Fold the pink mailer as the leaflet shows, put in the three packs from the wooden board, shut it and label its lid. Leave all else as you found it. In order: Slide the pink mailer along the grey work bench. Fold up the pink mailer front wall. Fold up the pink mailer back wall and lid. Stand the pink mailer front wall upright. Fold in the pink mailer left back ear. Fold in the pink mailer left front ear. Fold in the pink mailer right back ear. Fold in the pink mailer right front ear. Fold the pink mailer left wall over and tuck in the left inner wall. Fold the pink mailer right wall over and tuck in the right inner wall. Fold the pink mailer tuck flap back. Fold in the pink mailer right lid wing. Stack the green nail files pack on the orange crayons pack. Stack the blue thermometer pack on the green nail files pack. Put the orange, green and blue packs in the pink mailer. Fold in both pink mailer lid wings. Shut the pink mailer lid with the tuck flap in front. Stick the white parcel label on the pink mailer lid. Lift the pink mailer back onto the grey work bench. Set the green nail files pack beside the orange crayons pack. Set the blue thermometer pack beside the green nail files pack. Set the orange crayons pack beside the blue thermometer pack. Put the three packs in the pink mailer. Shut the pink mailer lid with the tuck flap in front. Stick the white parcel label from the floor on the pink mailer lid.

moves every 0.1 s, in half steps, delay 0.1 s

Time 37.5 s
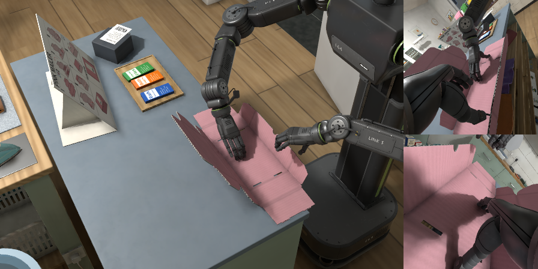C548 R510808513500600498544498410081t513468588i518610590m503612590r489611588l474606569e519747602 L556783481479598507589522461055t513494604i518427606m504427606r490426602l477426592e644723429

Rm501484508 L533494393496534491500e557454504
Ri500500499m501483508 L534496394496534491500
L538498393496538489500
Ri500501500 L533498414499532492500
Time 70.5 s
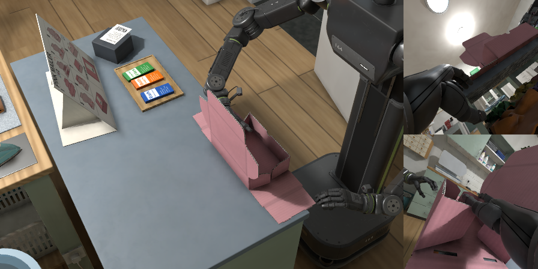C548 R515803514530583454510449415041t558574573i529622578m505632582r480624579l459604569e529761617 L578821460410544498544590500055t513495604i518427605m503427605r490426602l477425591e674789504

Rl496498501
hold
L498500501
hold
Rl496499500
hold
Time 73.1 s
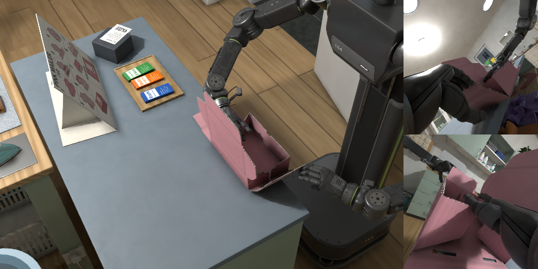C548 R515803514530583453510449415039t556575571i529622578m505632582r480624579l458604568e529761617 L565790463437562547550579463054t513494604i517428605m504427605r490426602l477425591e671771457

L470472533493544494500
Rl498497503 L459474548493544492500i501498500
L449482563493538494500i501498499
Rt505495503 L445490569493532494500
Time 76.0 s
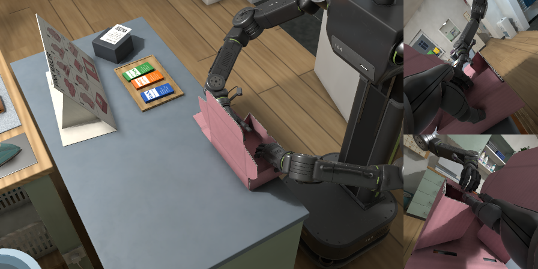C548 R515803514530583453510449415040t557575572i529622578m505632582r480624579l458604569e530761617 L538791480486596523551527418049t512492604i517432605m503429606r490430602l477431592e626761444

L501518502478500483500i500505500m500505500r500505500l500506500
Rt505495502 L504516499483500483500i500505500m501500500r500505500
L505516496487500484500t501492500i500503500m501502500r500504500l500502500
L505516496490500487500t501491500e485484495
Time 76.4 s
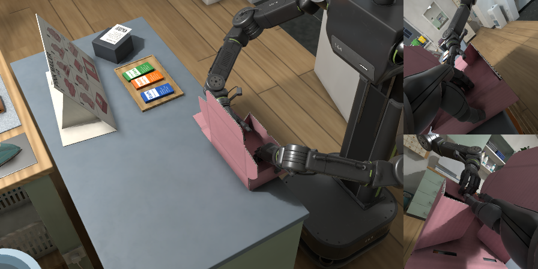C548 R515803514530583453510449415040t557575572i529622578m505632582r480624579l459604569e530761617 L539794480496599511553511416047t512493604i517435605m503432606r490436602l477437592e622759444

Rt506494503 L505514496493500488500t500491499i500503499m500503499r500501500l500501500e488482492
Rt506493503 L505514496494500490500t500493499i500505499m500504499r500501500l500504500e490482491
Rl496496503 L505516496496500491500i500506499m500504499e494490496
Rl497496504 L507518495502500493500m500504500r500502500l500503500e497496499
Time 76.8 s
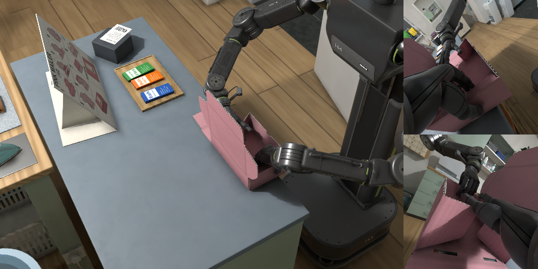C548 R515803514530583453510449415041t559573573i529622578m505632582r480624579l458604568e530761617 L539796479502600507553505415035t513484604i517437605m504435605r490437602l477438592e621757443

L507518497t500497500i501505500m500503500r500503500l500502500
Rl497496504 L509514496501500497500t500497500m500503500r500501500l500502500
Rt504495502 L507512497t500497500i500504500m500503500r500501500l500503500
L507508495t500497500i500504500m500503500r500501500
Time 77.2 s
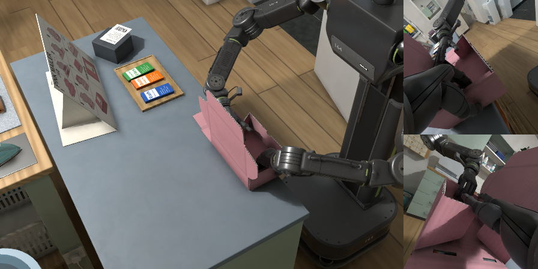C548 R515803514530583453510449415041t559573573i529622578m505632582r480624579l459603570e530761617 L541799478505600508553504416027t513480604i518441605m504439605r490439602l477442592e621756443

L504506494503500501500t500496500i500505500m500503500l500503500
Lt500494499i500506499m500504500r500501500l500501500
L503504497t500494499i500508499r500502500
Rl496497502 Lt500493498i500509498m500505499
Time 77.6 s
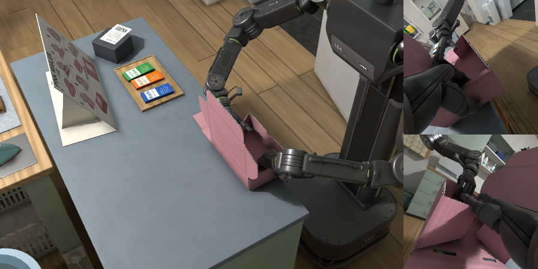C548 R515803514530583453510449415041t558573573i529622578m505632582r480624579l459603570e529761617 L541799478505600509553505415022t513475604i518442605m504440605r490439602l476443592e622757442

R500500500500500500500 L500500500t501493498i500509498m500506499l501502500
Rt503496502 Lt501492498i500510498r500502499
Lt501491498r500503499
Rl497498501 Lt501489497l500501500
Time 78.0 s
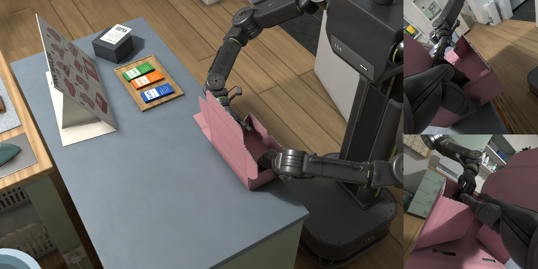C548 R515803514529584454511449415043t560572573i529622578m505632582r480624579l458602571e529761617 L541799478505599509553505416020t513475603i518444605m504442605r490441602l477444592e622757442

Rt501499500l497499500 Lt501485495i499511497m500506498
Lt501484495i499512497m500507498l499501500
R503512503500502496500t501500500 L502504495503500503500t501483494
R505522507500502494500t500499500l498500499 L505508492506498504500
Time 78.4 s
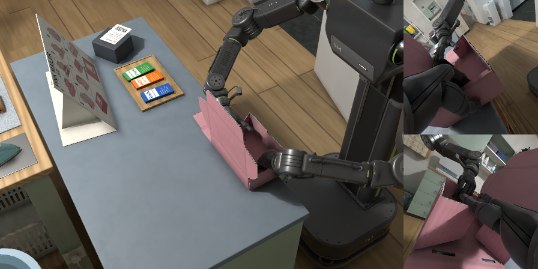C548 R515803514529583453511449415043t560572573i529622578m505632582r480624579l458602571e529761618 L541799478505599509553505415019t513475604i517444605m503443605r490442602l476444592e622757442

R505524507500502494500t499500500 L506508489509498507500t502481493i500513496m500507498r500502500l500502500
R506522504502502493500 L506508489512498508500t502481493i500515495m500508497
L505506490514498508500
Rt504496502 L505506490514496508500t502481493i499517495m500510497r500504499l501504499
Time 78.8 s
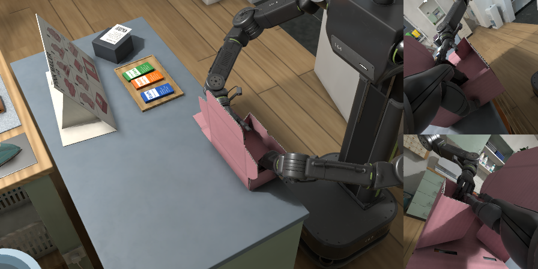C548 R515803515531583453509449415038t555576571i529622578m505632582r480624579l458604569e530761617 L542799477500599515553513416018t513473603i518443606m503442606r489441602l476443592e625758443

Rl498498502 L503506490511496506500t502480492i499518494m501511496l501505499
Rl498497503
Rt505494503 L502504493t503479491i500520493r501505499l501505499
Rl498496504
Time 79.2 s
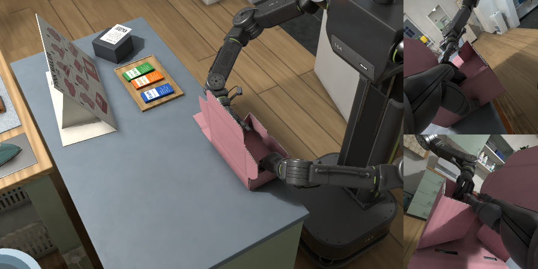C548 R515803515530583453509449415038t556576571i529622578m505632582r480624579l458604568e530761618 L542800477497598521553519417017t513472603i517443606m504442606r489441602l476442592e626759443

Rl498496504 Lm500512496
Rt505494503l499496505 L502504495
Rt505493503l499495505
Lr500504499
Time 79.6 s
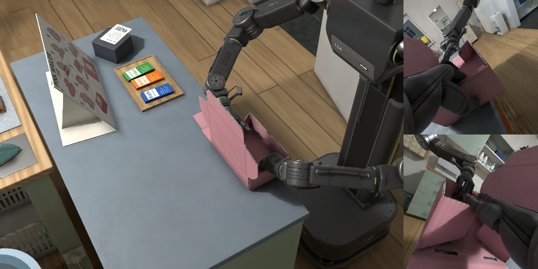C548 R515803515530583453509449415039t557575571i529622578m505632582r480624579l459603569e530761618 L542800477497598521553519418013t514471602i519446605m504444605r490443602l477443592e626759443

Rt505494503l498496504
R504522505
R504522505499500496500t505494503l498497503
hold
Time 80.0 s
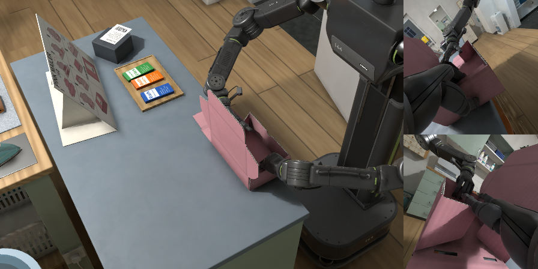C548 R515803514530583454509449415041t559573572i529622578m505632582r480624579l459602571e530761617 L542800477497598521554519418011t514470602i519447605m504446605r490444602l477444592e627759443

Lt502480492i498517494m500510497r500504499
hold
hold
hold
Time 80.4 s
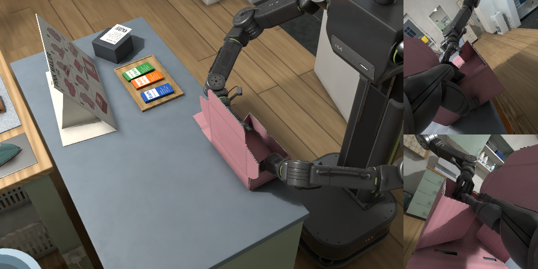C548 R515803514530583453509449415041t558574572i529622578m505632582r480624579l459602572e530761617 L542800477497598521554519418008t513469602i517449605m504447605r490446601l477445592e627759443

hold
Rt503495502l497497503 Lt502479491i500516494m500508497l500503500
hold
Rl497497502
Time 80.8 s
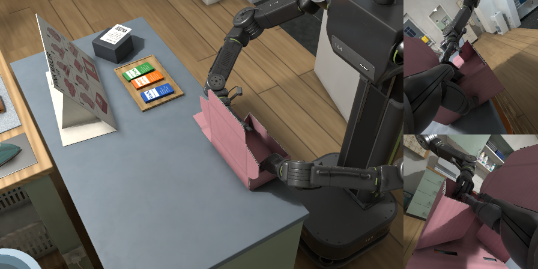C548 R515803514530583453509449415040t557574572i529622578m505632582r480624579l460602572e530761618 L542800476497598521554519418004t513467602i518451605m504450605r490447601l477446592e627759443

Li499515494m500508497r500501500l500504499
Rt505495503l496498501
Rl496498501
Rt504495502l495498500
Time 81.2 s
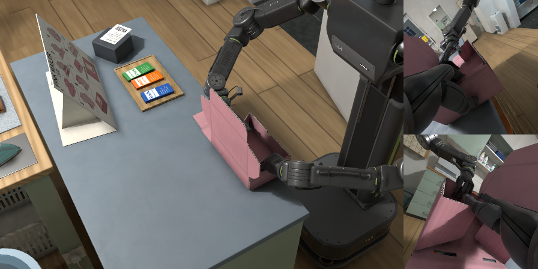C548 R515803514529583453510449415041t558573573i529622578m505632582r480624579l460602572e530761618 L542800476497598521554519418004t513467602i519452605m503450605r490448601l476447591e627759443

Rt504494502l495499499
hold
Rt505494502
Rl494500498 L498502501499500498500t502481492r500501500
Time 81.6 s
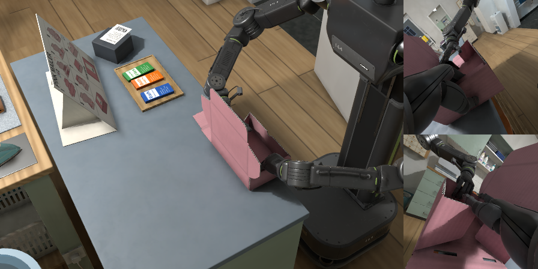C548 R515803514529583453510449415040t557574572i529622578m505632582r480624579l460601573e530761618 L542800476497598521554519418004t513468602i519452605m503450605r490448601l476447591e627759443

L499502503501502485500t502484494i498513495m501507497
Rl493501496 L499504503501504470500t501486495i498512496m501506497l501503500e460480501
Rl493501495 L500504504502504456500t501488495i498511495e442466499
Rt506494503l493501495 L501506504502504454500t501488496i499510496m500505498e437456497
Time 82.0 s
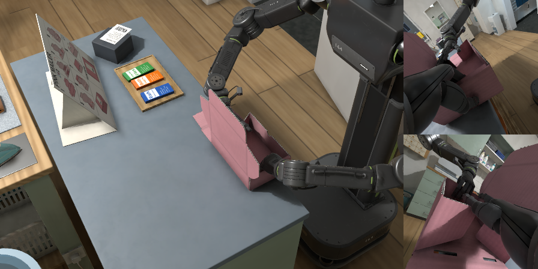C548 R515803514530583454510449415040t557574572i529622578m505632582r480624579l460604570e530761617 L542800476510597521554512417004t513468603i518452605m504451604r490448601l477448592e621757443

L501514504501502463500t502489496l500502500
Rl492500496 L503522501500502478500l499502500e468480502
Rt504494502l492499497 L503528503t502490496e484492502
Rt505493502 L505532502t502490497i499509497e492496501
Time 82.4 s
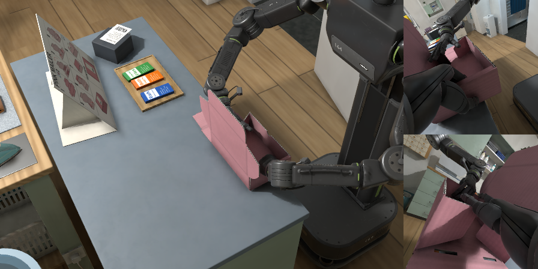C548 R515803515530583453510449415041t559574573i529622578m505632582r480624579l459605568e530761618 L542801477525594521554505416004t513468603i518452605m504451604r490449601l477449592e614752443

Rt505494502 L504530500t501488496m500504499l500502500
Rt506493503l492499497 L504528500
Lt501487495
hold
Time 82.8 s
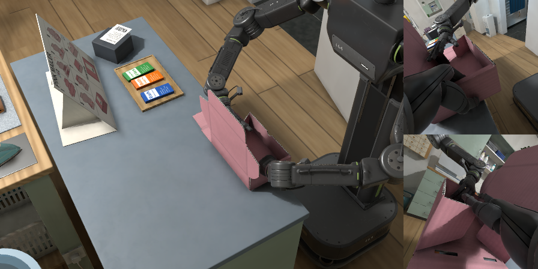C548 R515803515530583454510449415041t558574572i529622578m505632582r480624579l459605568e530761617 L542801477524595521554504416004t513469603i517452605m504451605r490449601l476450592e614751443

L504526500502498493500
hold
hold
Rt505494502
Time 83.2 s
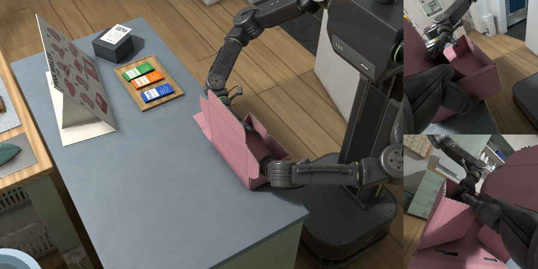C548 R515803515530583454510449415041t558574573i529622578m505632582r480624579l459605568e530761617 L542802477525595520554504416004t513468603i517452605m503451605r490449601l476450592e614751443

Rl493498498
R500510504 L504524500t500494498i500505498m500502499
R497490510 L504522500t499500500i500501500m500501500l500500501
R495468515l493498498 Lt500501500i500499500m500499500r500499500l500499500e500500500
R490448519498502494500l494499496 Lt500501500i500498500m500498500r500498500l500498500
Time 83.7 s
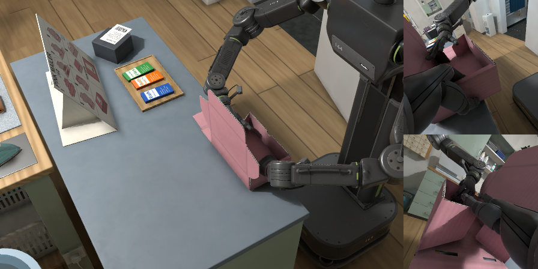C548 R515801516531583454509449414044t561570574i529622578m505632582r480624579l455603569e529760619 L542802477524595520554504416007t513471603i518451605m503451605r490449601l475450593e614751442

R486434531498502494500t500499500l495501495 L506502500t500501500i500497500m500497500r500497500l501497499
R479432556501502491500l498503493e495456549 L506472500t500502500i500497500m500497500r500496500l501496500e499478492
R475438580503504497500t499502499l500504492e503448569 L506440500498498501500t500509500i500490500m500491500r500491501l500489500e510464481
R480448604507510506500t497504499l503503497e513438589 L506416498488496513500t499516501i500485500m500488500r500487501l501485500e525454471
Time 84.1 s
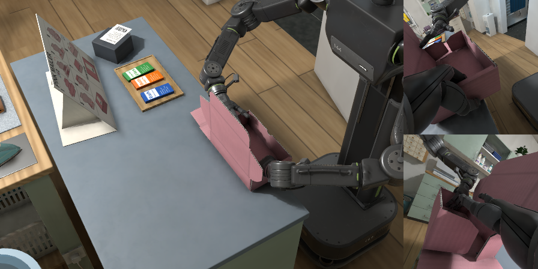C548 R511791524533582454506450414045t561569574i529622578m505632582r480624579l452603567e529753627 L542799476525595520554503416015t513474603i518446605m503446605r490443601l476444592e615747440

R487458615511516517500t496504499l505501501 L508410493480494525500t499520501i500482500m500484501r500487501l500482500e541452467
R494468618515520527500l505501502 L509416490474492532500i500486500m500486501r500488500
R496474617515524533500 L499428503474490532500l501494499
R497478615516524535500 L481442529479490528500l501498499e506482493
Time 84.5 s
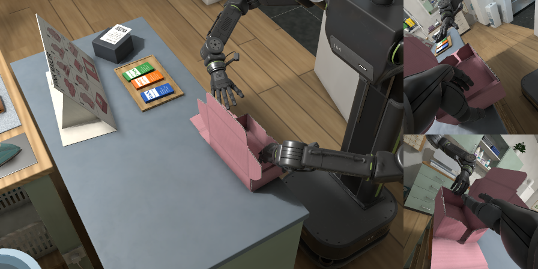C548 R509785544516589458503457410041t558573573i529622578m505632582r480624579l458604569e535740646 L543785475509599507558501418052t512493604i518428605m503428606r490428602l476426592e622739435

R498482595513520529500l501500500 L459464561484488519500
R499490558509512518500 L442490587492488512500t500501500
R499496526 L442532587496490506500
L454578565499492503500
